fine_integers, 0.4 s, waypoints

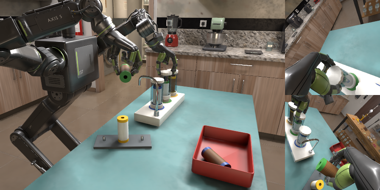R 424 -272 252, -1 0 -100, 92 39 -1, 32, tips 15 21 124, 24 67 126, 6 68 125, -10 43 56, -22 42 51. L 505 30 184, -2 0 -100, -75 -66 1, 50, tips 15 -14 124, 24 -79 125, 7 -79 125, -10 -43 56, -22 -42 51. Base. Camera 684 -932 432, -27 90 -35, 96 29 1
42378,-27170,25245,-17360,-26147,116,3176,1546,2098,12447,2373,6747,12572,559,6800,12548,-998,4270,5579,-2179,4152,5057,50494,3008,18355,28509,-12996,-241,5014,1534,-1370,12445,2423,-7861,12518,651,-7906,12526,-992,-4327,5567,-2182,-4181,5087,0,0,0

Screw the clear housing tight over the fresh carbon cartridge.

42331,-27181,25285,-17360,-26150,113,1676,1668,3795,12052,2302,5771,12369,608,6201,12349,-1011,4295,5570,-2139,4153,5047,50477,3016,17849,28551,-12939,-221,3535,1830,-3669,12044,2225,-6660,12417,616,-6821,12213,-1023,-4270,5571,-2143,-4181,5082,-22,-3,-4
